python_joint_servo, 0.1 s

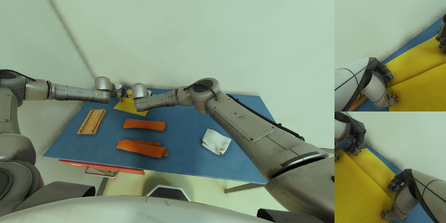R joints 84 -2 -100 63 49 -64 101, 677 220 148, 0 0 -100, 100 0 0, 61, tips 12 12 134, 25 89 135, 7 89 135, -11 90 132. L joints 69 69 -104 91 37 -28 80, 718 408 148, 1 0 -100, -100 0 -1, 44, tips 14 -21 134, 24 -80 135, 7 -82 135, -12 -81 132. Torso joints 791. Base. Head 6 50. Camera 132 11 736, 64 7 -77, 11 -99 0
right.servo_j([1.465, -0.031, -1.741, 1.101, 0.856, -1.122, 1.762])
right.gripper.move(0.061)
right.move_thumb(0.012, 0.012, 0.134)
right.move_index(0.025, 0.089, 0.135)
right.move_middle(0.007, 0.089, 0.135)
right.move_ring(-0.011, 0.090, 0.132)
left.servo_j([1.201, 1.198, -1.807, 1.594, 0.653, -0.480, 1.392])
left.gripper.move(0.044)
left.move_thumb(0.014, -0.021, 0.134)
left.move_index(0.024, -0.080, 0.135)
left.move_middle(0.007, -0.082, 0.135)
left.move_ring(-0.012, -0.081, 0.132)
torso.move(0.791)
base.move(0.000, 0.000, 0.000)
head.move(0.106, 0.874)

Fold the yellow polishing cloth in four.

right.servo_j([1.463, -0.037, -1.741, 1.084, 0.860, -1.115, 1.752])
right.gripper.move(0.069)
right.move_thumb(0.012, 0.008, 0.134)
right.move_index(0.025, 0.094, 0.135)
right.move_middle(0.006, 0.094, 0.136)
right.move_ring(-0.011, 0.092, 0.132)
left.servo_j([1.199, 1.199, -1.807, 1.595, 0.653, -0.481, 1.391])
left.gripper.move(0.051)
left.move_thumb(0.013, -0.017, 0.134)
left.move_index(0.025, -0.085, 0.135)
left.move_middle(0.007, -0.084, 0.135)
left.move_ring(-0.012, -0.085, 0.132)
head.move(0.107, 0.874)
